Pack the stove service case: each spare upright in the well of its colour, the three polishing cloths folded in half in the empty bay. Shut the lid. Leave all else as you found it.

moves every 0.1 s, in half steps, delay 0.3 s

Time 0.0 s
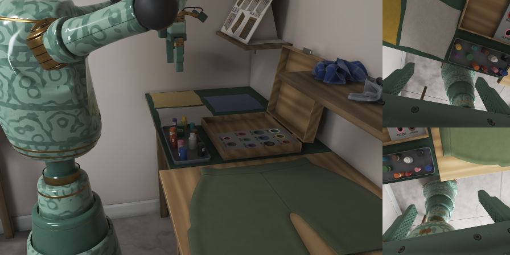C522 R490563531499600500528500404110e485513459 L487572640500600500529500404110e423532671

hold
E507510
E524535
E546566
E562589
E565593
E552575
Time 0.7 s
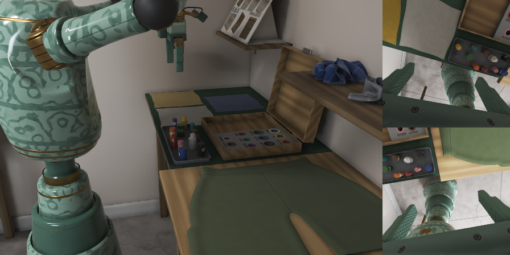C522 R490563531499600500528500404110e485513459 L487572640500600500529500404110e423532671

hold
hold
hold
hold
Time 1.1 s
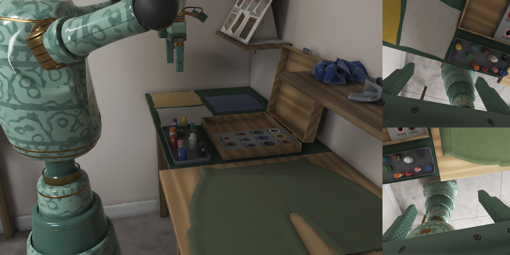C522 R490563531499600500528500404110e485513459 L487572640500600500529500404110e423532671

hold
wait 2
B501501503
B504503512
R499500502 L499500502 B508507526
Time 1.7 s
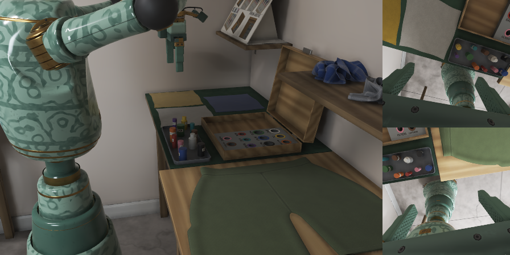C522 R490563531499600500528500404110e485513459 L487572640500600500529500404110e423532671

B513512541
B517516553
R499498504 B520519563
B521521569
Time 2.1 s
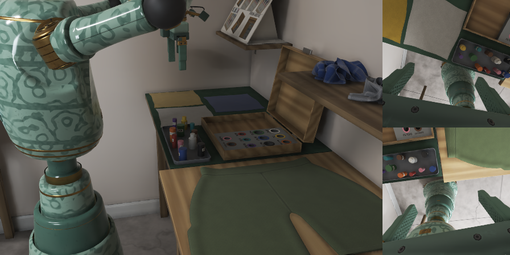C522 R492563538499600500533500406110e489513464 L484572647500600500534500406110e419532674

L498498499 B522522573
B522522574
B522521571
B520519565
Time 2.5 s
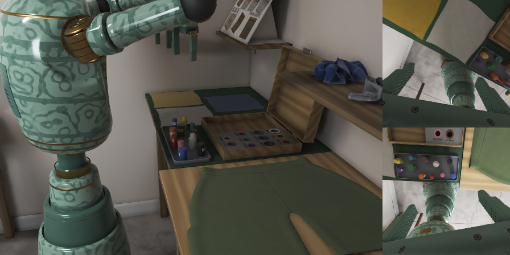C522 R497563574499600500552500415110e511513503 L465572678500600500553500415110e394532691

B518517557
B514513545
B510509531
B505505516
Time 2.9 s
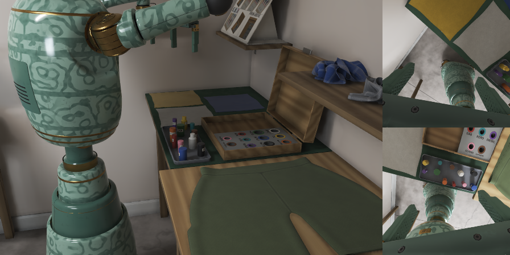C522 R495563602499600499567500425110e520513530 L445572700500600500567500426110e376532698

hold
hold
hold
hold
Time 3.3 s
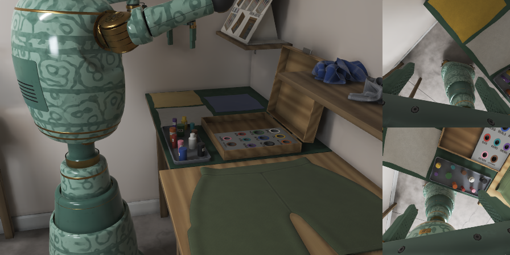C522 R492563615500600499572500431110e524513549 L434572708500600500573500432110e363532702

hold
E490496
E466488
E433477
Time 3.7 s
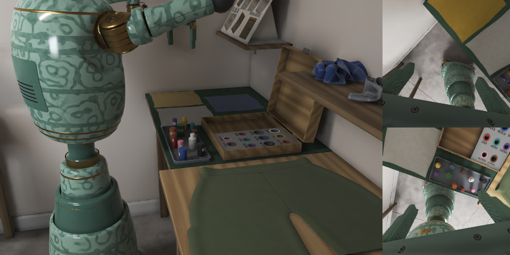C522 R492563614500600500572500431110e524513549 L435572708500600500573500431110e363532702

E400466
E376458
E368455
E376458
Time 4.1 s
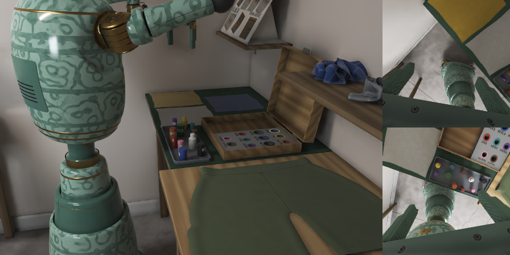C522 R492563614500600500572500431110e524513549 L435572708500600500573500431110e363532702

E399466
E434478
hold
hold
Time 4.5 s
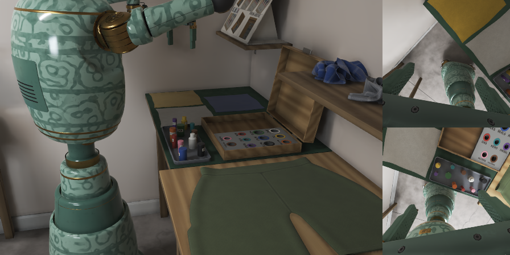C522 R492563614500600500572500431110e524513549 L435572708500600500573500431110e363532702

hold
hold
hold
hold
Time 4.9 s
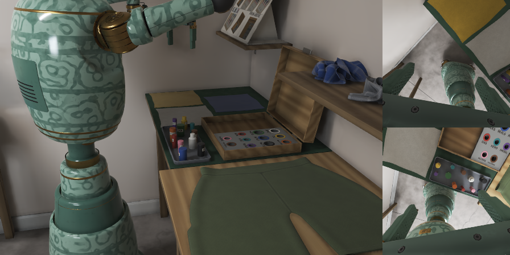C522 R492563614500600500572500431110e524513549 L435572708500600500573500431110e363532702

hold
R498500500
R494500499500502502500
R488502500501506506500
R479504502500508510500e500500502
R473506503499512514500e500498500
R464506505500516518500e500500502
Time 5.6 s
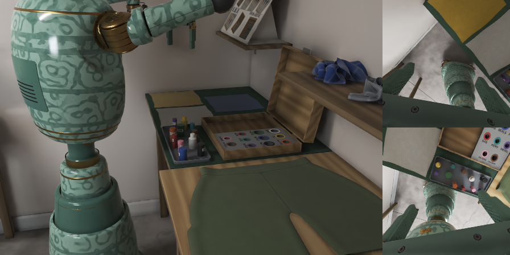C522 R491563614498600499571501430110e524514549 L435572708500600500573500431110e363532702

R458508506499520524500e502506500
R450506505497526528500e502506502
R444502507494530531500e502504502
R435500510493534537500e501506504
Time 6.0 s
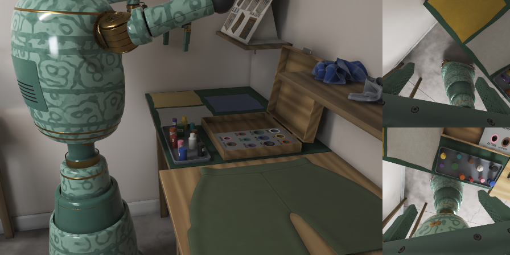C522 R485565615487599500563509423110e524514550 L435572708500600500573500431110e363532702

R430494513490540541500e501506504
R426488514485546546500e502506502
R423480520480552551500e501508506
R424472526473558554500e503512505
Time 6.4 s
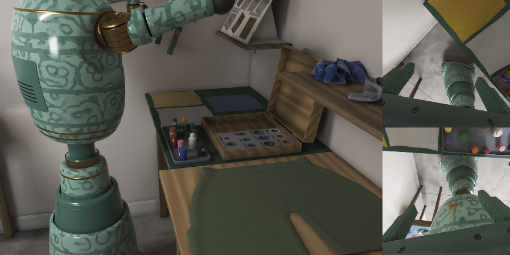C522 R470565618460592502536518408110e524515551 L435572708500600500573500431110e363532702

R426462532466564559500e501508506
R435456540459568563500e501508504
R445450550450572566500e504512503
R460448559442576568500e504514503
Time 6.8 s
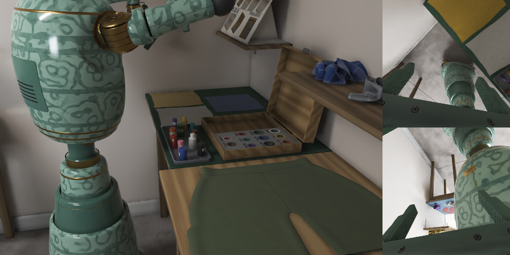C522 R455560623431571509490503401110e524516552 L435572708500600500573500431110e363532702

R476452569435576571500e504512503
R495458578428578576500e504512503
R514468586421580578500e504512503
R534486588415582581500e504516503
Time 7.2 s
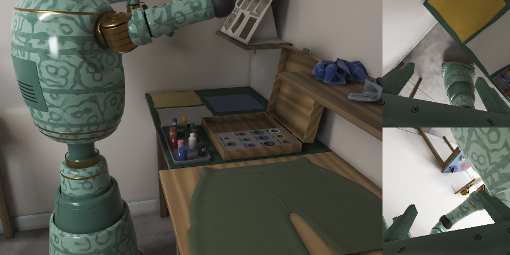C522 R446551634414544527454458422110e524518553 L435572708500600500573500431110e363532702

R554508588410584584500e501514506
R568532581410584584500e501514504
R572554569410582582500
R570572550415580579500
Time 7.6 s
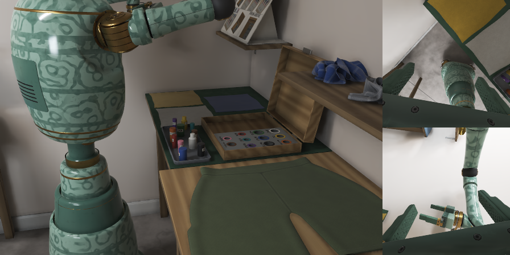C522 R451546652421521558468406491110e525520555 L435572708500600500573500431110e363532702

R564580535423576572500e502524513
R558588517430574568500e502526513
R552590504437574563500e502528513
R547594491440574557500e502530513
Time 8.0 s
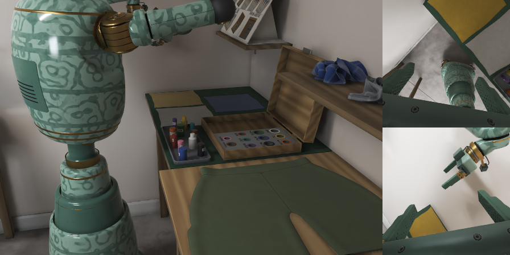C522 R465558665451528582538422550110e525523557 L435572708500600500573500431110e363532702

R543588478445574552500e499526514
R537588467450574549500e500526512
R533584458453572542500e500524512
R530578449456570536500
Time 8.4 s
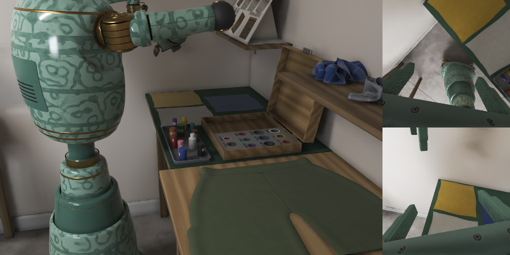C522 R477580664482555582592480533110e525530560 L435572708500600500573500431110e363532702

R525572444461568531500
R522564441464566526500e498522510
R518556438468562520500e498524508
R516548438471558515500e498522508
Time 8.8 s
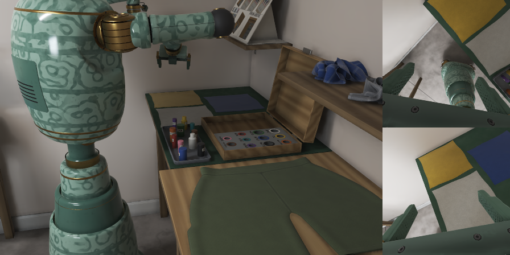C522 R483595655500574568599509490110e525534561 L435572708500600500573500431110e363532702

R514542440475552511500e496520507
R511534445478548508500e496518507
R510528449481544504500e496516509
R507522453484538501500e496514509
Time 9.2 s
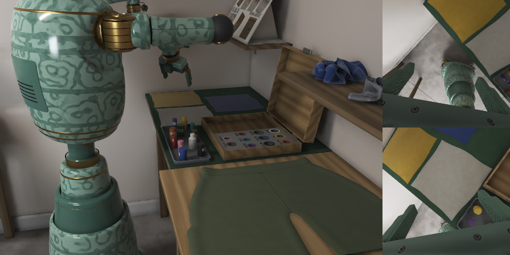C522 R487608640516589543580514442110e525541563 L435572708500600500573500431110e363532702

R508518457486534499500e496514507
R507512463488530498500e497512506
R504510468490524498500e497510506
R503506474493518496500e497508506
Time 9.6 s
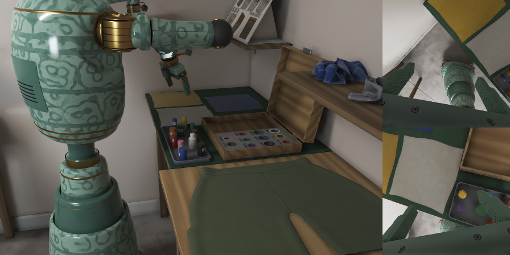C522 R489613630525593527560507420110e524544564 L435572708500600500573500431110e363532702

R504506480494514497500e497508504
R503504486496510499500e500502500
R500502490498508500500e500502502
Re500502502
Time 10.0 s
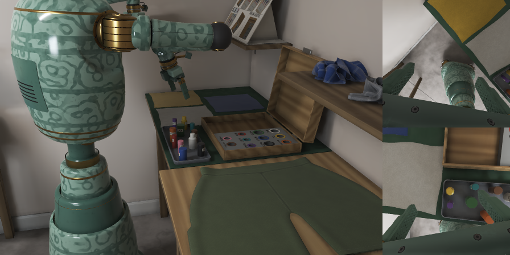C522 R490614625529594518549502413110e524545565 L435572708500600500573500431110e363532702

hold
R500498500
hold
R500500500500500500488
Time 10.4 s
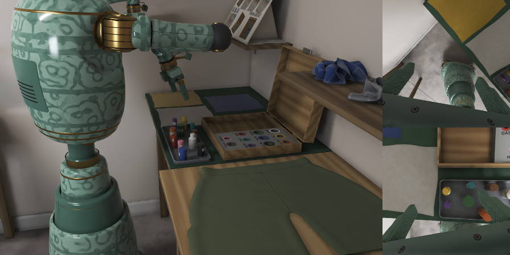C522 R490615623531594515544500410110e524546565 L435572708500600500573500431110e363532702

R502510502
R505524505500500500473
R507538507
R508548510500500500486
R510552512
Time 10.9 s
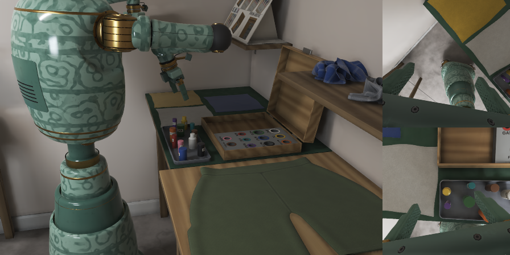C522 R490616624531594515544500410084e524547565 L435572708500600500573500431110e363532702

R508548512500500500490
R506542509
R507536507500498500493
R505530507
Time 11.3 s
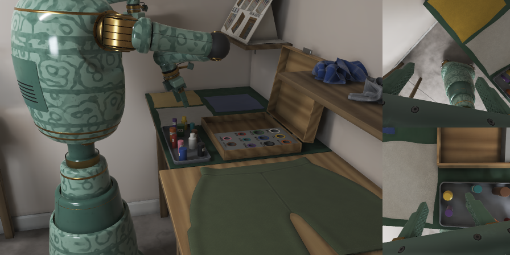C522 R492627626531594515544500410057e522553566 L435572708500600500573500431110e363532702

R505526505
R504516503
hold
hold
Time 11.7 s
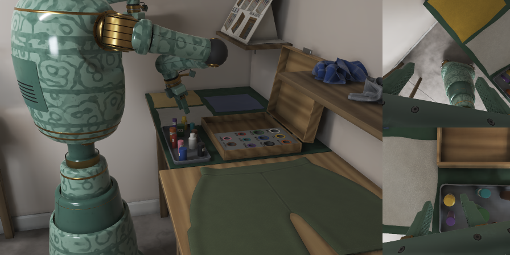C522 R493634628530594515545499411050e521559566 L435572708500600500573500431110e363532702

hold
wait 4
R498508498500502498500
R497520493
R497526493
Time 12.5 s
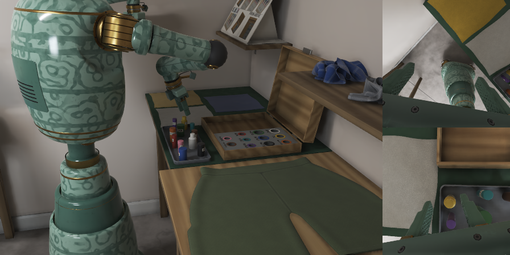C522 R494636628530594515545500411050e520560566 L435572708500600500573500431110e363532702

R497528493
R498528498
R498528498
R498522500
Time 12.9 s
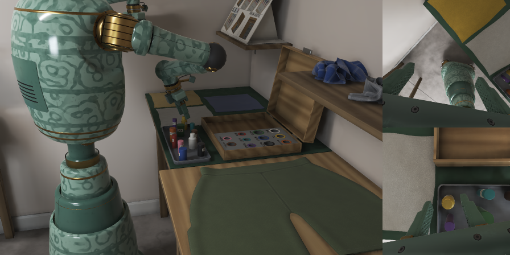C522 R494640627531594515544499410050e520562566 L435572708500600500573500431110e363532702

R498516500
R500510500
hold
hold
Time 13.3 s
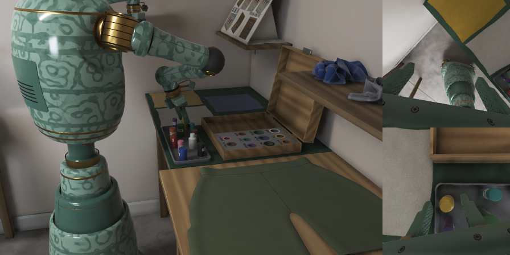C522 R493645627531594515544499410050e519566566 L435572708500600500573500431110e363532702

R498498500500500498497
hold
R500498500500500500497
hold
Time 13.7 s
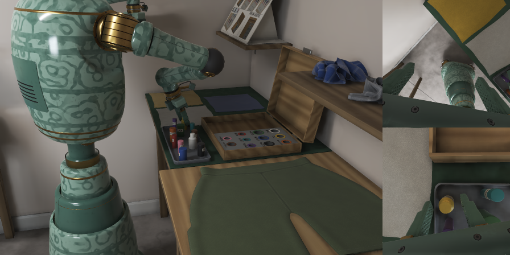C522 R493646627531594515544499410050e518567566 L435572708500600500573500431110e363532702

R500500498500500500497
hold
R498500500500500500497
R500498500
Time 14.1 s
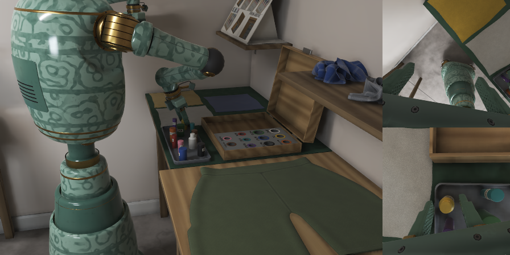C522 R493646627532594515544499410042e518567566 L435572708500600500573500431110e363532702

R500498500500500500497
hold
R498500500500500500497
hold
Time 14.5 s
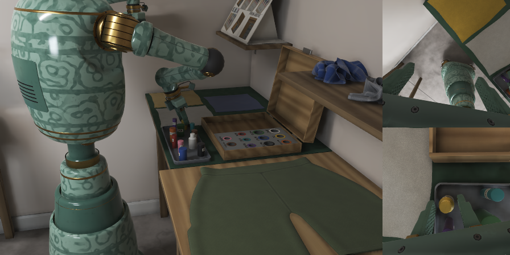C522 R493646627532594515544499410036e518567566 L435572708500600500573500431110e363532702

R500500498500500500497
R500498498
R500498500500500500497
hold
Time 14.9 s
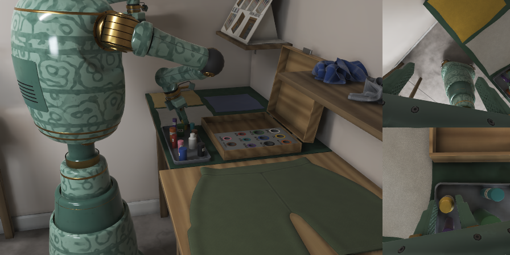C522 R493646627532594515544499410030e518567566 L435572708500600500573500431110e363532702

R498500500500500500497
hold
R500500498500500500497
hold
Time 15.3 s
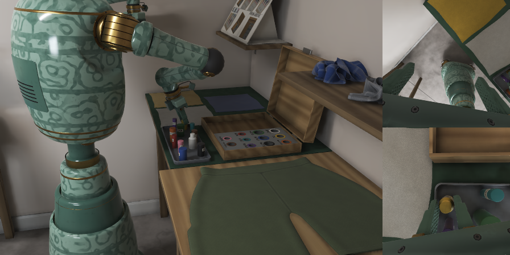C522 R493646627532594515544499410025e518567566 L435572708500600500573500431110e363532702

R500500500
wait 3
R500480500
R502460500
R504442499
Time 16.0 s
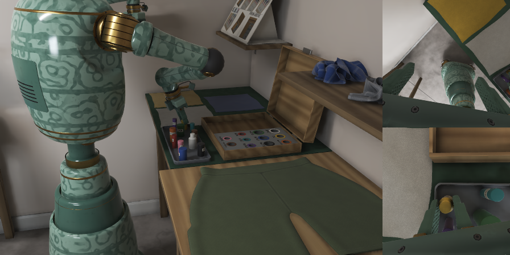C522 R493646627532594515544499410025e518567566 L435572708500600500573500431110e363532702

R507436497
R520440492
R535450487
R558470477500504500500
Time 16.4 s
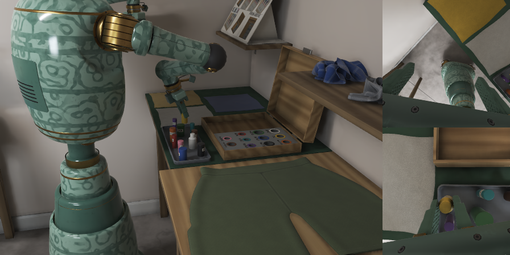C522 R494637627532594515544499410025e520563566 L435572708500600500573500431110e363532702

R576488468
R587498464500504500500e515486434
R587500462500506500500e513484435
R587500464e508488440
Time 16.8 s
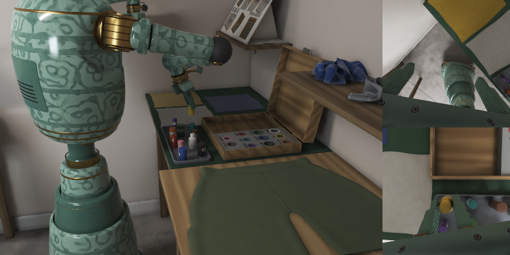C522 R503629623532594514543499410025e524556559 L435572708500600500573500431110e363532702

R585498464500504500500e505488442
R587498462500506498500
R585498464500506498500
R585498464500504500500
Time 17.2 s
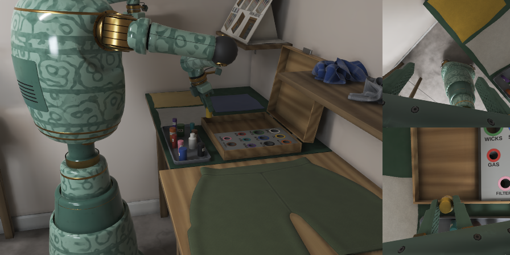C522 R522629616532594513540499408025e527553545 L435572708500600500573500431110e363532702

R585498464500504500500
R587500464500506500500
R585498464
R587498464500504498500
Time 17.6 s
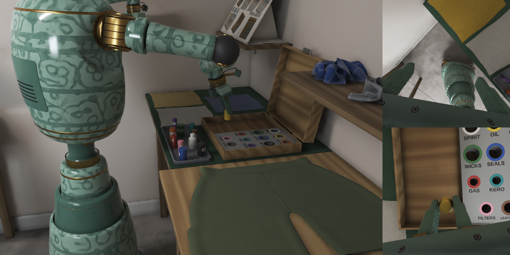C522 R543629607532594512536499407025e527551532 L435572708500600500573500431110e363532702

R585498464500504498500
R584498466500506498500
R582498465
R578498466500504500500e502494502
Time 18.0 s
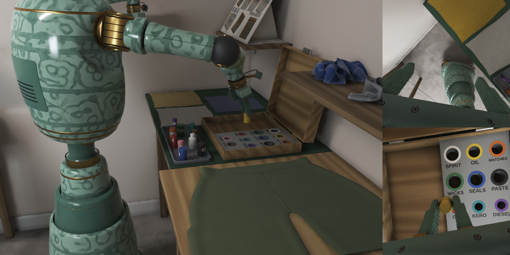C522 R559629600533594510533499406025e526550528 L435572708500600500573500431110e363532702

R571498469500504500500
R562502475500504498500
R549510481
R535518488500502500500
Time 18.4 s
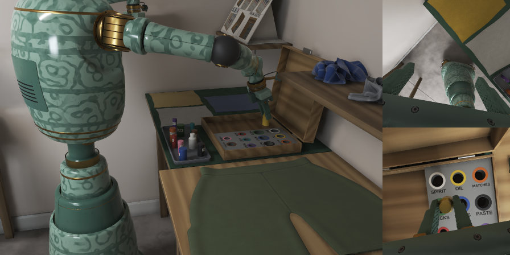C522 R576629593533594509530499405025e526550527 L435572707500600500573500431110e363532702

R525522495
R516524501
R510522502
R504514501
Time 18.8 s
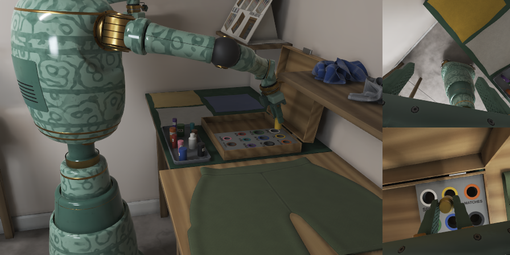C522 R586633589533594509529499404025e526552532 L435572707500600500573500431110e363532702

hold
hold
hold
R500500498
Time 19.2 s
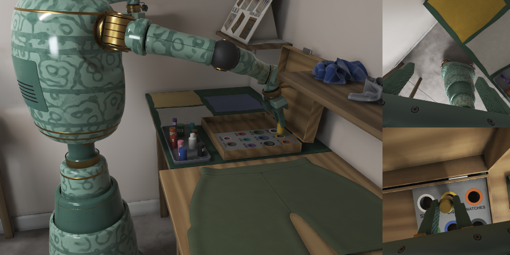C522 R587636590533594509529499404025e526554534 L435572708500600500573500431110e363532702

R500504498
R499508496
R498510498
R500510498
R500510500
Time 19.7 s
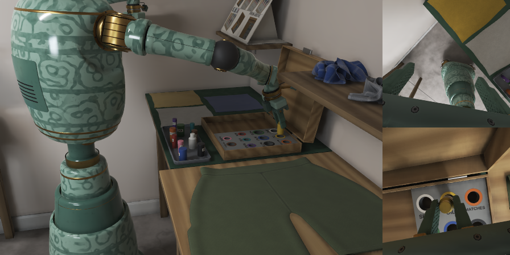C522 R587637589533594509529499404025e526555534 L435572708500600500573500431110e363532702

R500510500
R498510500
R498508500
R500508498
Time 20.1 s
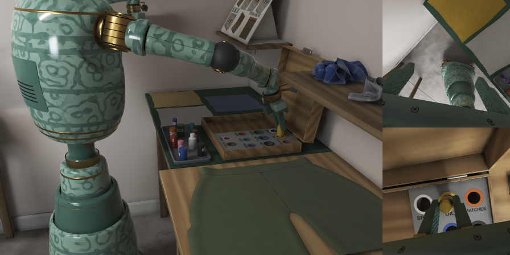C522 R587639589533594509529499404025e526556534 L435572708500600500573500431110e363532702

R500510498
R500510500
R500510500
R498510500
